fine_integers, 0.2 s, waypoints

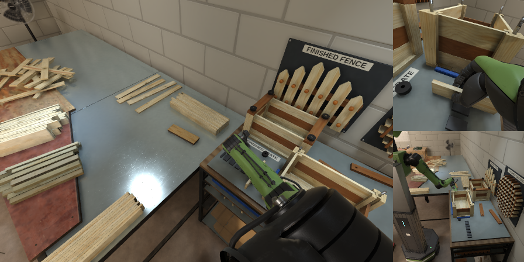R 321 -533 892, 8 -37 -93, -98 -21 0, 8, tips 15 35 124, 24 57 126, 6 58 125, -10 40 66. Base. Head -35 47. Camera 115 -46 1632, 56 -39 -73, -58 -82 0
32132,-53263,89201,22328,-17951,4392,775,1530,3470,12422,2394,5706,12571,615,5784,12513,-990,4025,6638,0,0,0,-6135,8189

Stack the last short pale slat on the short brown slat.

32126,-53268,89203,22331,-17957,4392,619,1480,3419,12424,2396,5651,12523,666,5527,12515,-1012,4026,6692,0,0,6,-6127,8191
